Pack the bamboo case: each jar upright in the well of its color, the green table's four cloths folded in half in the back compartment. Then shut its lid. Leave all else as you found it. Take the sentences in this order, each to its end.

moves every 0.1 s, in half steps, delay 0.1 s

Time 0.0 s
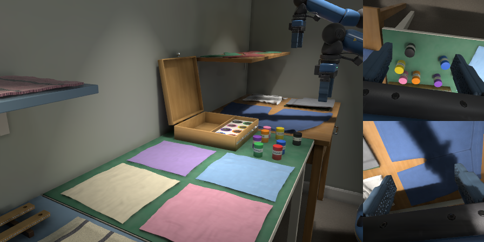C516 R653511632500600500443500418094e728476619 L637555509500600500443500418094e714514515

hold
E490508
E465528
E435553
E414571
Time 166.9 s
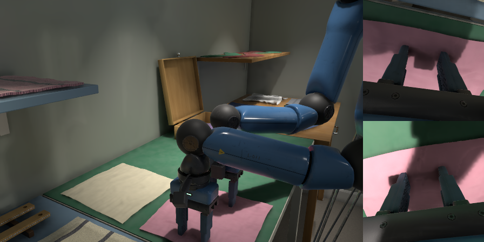C516 R529607419500600500587500450047e602551453 L509607383500600500414500550047e586555364

R500508500500500500496 L500502500
R500508500500500500509 L498502501500500500497
R500506500 L498504501500500500496
L500504500500500500509
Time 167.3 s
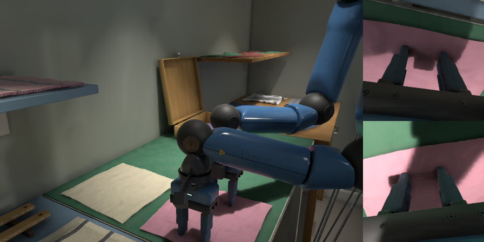C516 R529607419500600500587500450044e602551453 L509607383500600500414500550047e586555364

hold
hold
hold
hold
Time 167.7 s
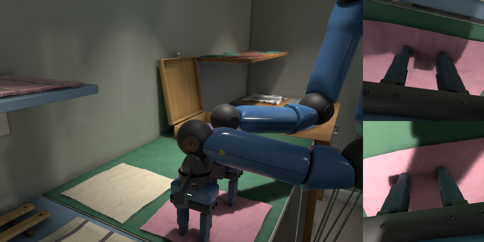C516 R529607419500600500587500450046e602551453 L509607383500600500414500550045e586555364

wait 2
R500506500500500500495 L497504499500500500495
hold
R500508500
hold
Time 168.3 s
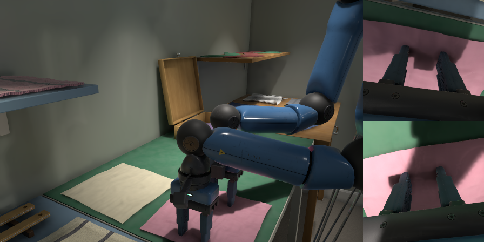C516 R529607419500600500587500450041e602551453 L509607383500600500414500550043e586555364

L500504500500500500497
R501506502
R501506502500502500493 L498506501500500500496
hold
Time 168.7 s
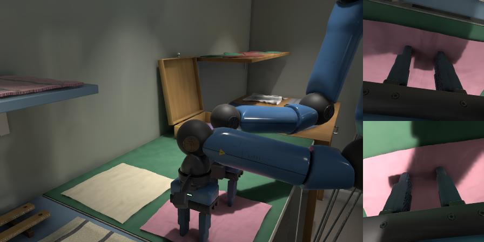C516 R530607419500600500587500450035e602551453 L509607383500600500414500550035e586555364

R500508500 L500504500
hold
R500508500500500500494 L498504501500500500494
hold
R501506502
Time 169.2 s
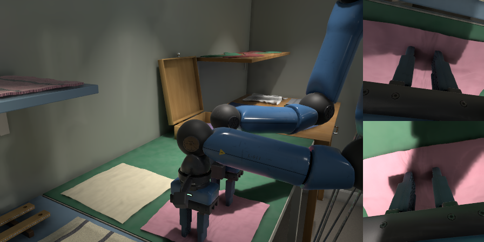C516 R530607418500600500586500450029e602551453 L509607383500600500414500550029e586555364

hold
R499506503499500498494 L500504500500500500494
hold
R500508500
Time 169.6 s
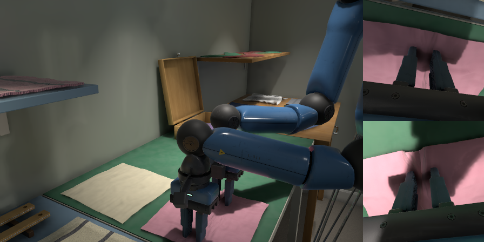C516 R530607419500600499586500450023e602551453 L509607383500600500414500550024e586555364

hold
R501506502500500500494 L500506500500500500494
hold
hold
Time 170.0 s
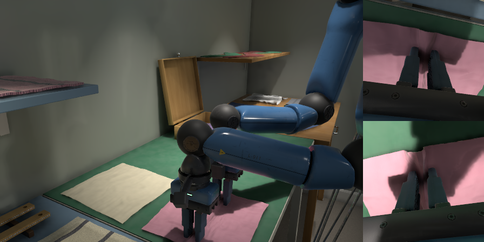C516 R529607419500600499586500449018e602551453 L509607383500600500414500550018e586555364

R500508500 L498504501
R500508500502500499494 L497504499499500498494
hold
R501506502 L500506500500500500497
hold
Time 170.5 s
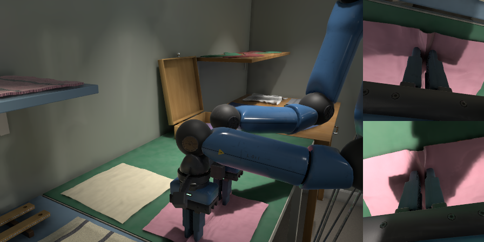C516 R529607419500600500586500449012e602551453 L509607383500600500414500550012e586555364

R501506502500500500496 L500504500500500500497
hold
R501508502 L499506498500500500505
hold
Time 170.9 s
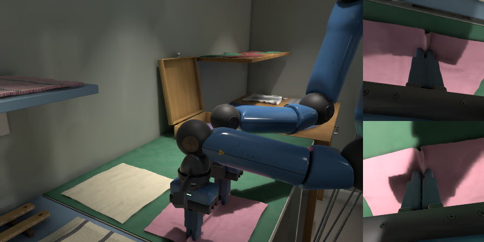C516 R529607419500600500586500449007e602551453 L509607383500600500414500550003e586555364

R501506502499500498495 L500506500500500500495
hold
hold
R501508502
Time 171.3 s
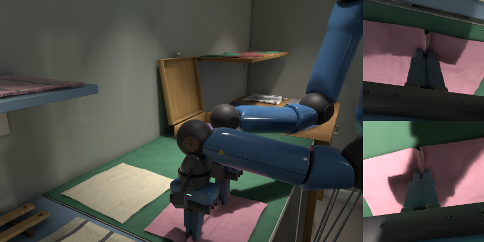C516 R529607419500600499586500449002e602551453 L509607383499600500414499550005e586555364

hold
hold
R501506502
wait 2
R501504502503500501500 L501504497
R501498502 L501498497
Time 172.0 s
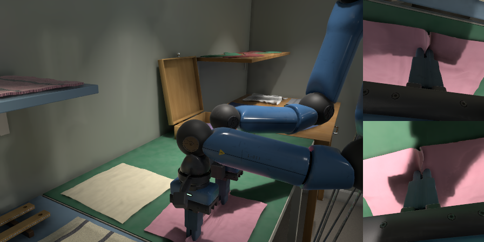C516 R529607419500600499586500449002e602551453 L509607383499600500414500550002e586555364

R501490502503500501500 L499490498
R500480500503500503500 L499480498501500502500
R502472499503500503500 L499470498503500503500
R503468501504498505500 L500466500504500505500
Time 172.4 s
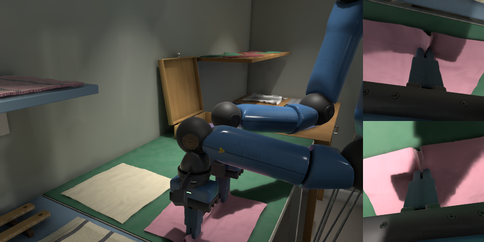C516 R529605419498600501586502449002e602551453 L509605383499600500414499550002e587555364

R501468502504498505500 L500466500502500506500
R500468500503500503500 L501468497502500506500
R500466500503500503500 L499468498502500506500
R500466500504500505500 L500468500502500506500
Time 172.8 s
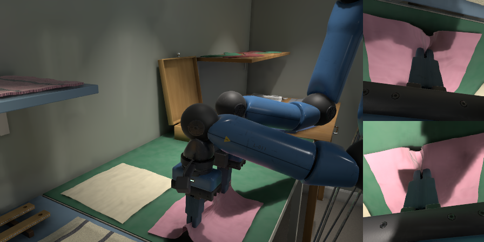C516 R530598419495600503586506450002e603551452 L509598383495600503414494550002e588555363

R500466500504500505500 L500466500503500503500
R500466500504500505500 L500466500504500505500
R500466500503500508500 L500464500504500507500
R499466503505500509500 L498464501504500507500
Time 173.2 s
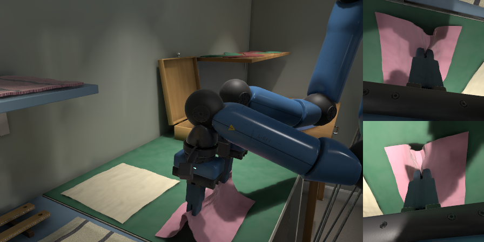C516 R529590418491599506586511450002e603551452 L509590383491599505414490550002e589555363

R498464505508500510500 L497464503506500511500
R496462508508500512500 L496462506507500514500
R494460508509500514500 L494462508508498516500
R493460511510500516500 L493462511510498516500
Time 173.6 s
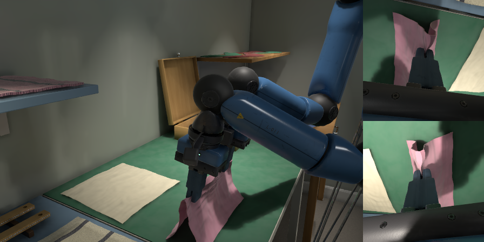C516 R529582419483598510585520451002e604551451 L508582384483598510415481549002e590555363

R489464517510498518500 L490464514510498516500
R484466520510496518500 L485466518510498516500
R477470525510496516500 L481468524508498516500
R470472529508496516500 L476472527508496516500
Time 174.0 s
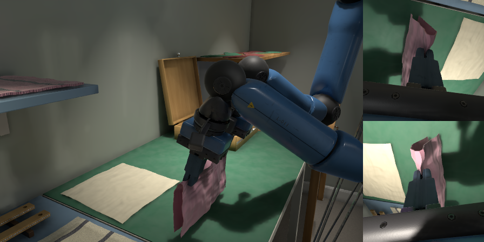C516 R526574423470594517582534454002e605552451 L506574387472594517418467546002e592555362

R467474534508494516500 L474474528510494516500
R467476534509494514500 L476476529510494516500
R472478531508496512500 L479478526507494514500
R476480523506496513500 L482482521504494511500
